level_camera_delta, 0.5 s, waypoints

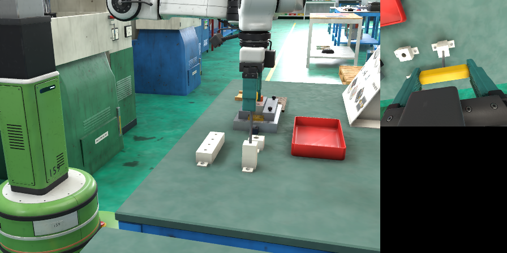R 139 235 905, 0 100 0, -27 0 -96, 83. Base. Camera 398, 0 31 95, 100 1 0

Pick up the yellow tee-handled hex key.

R500465500500500500490 B500500500
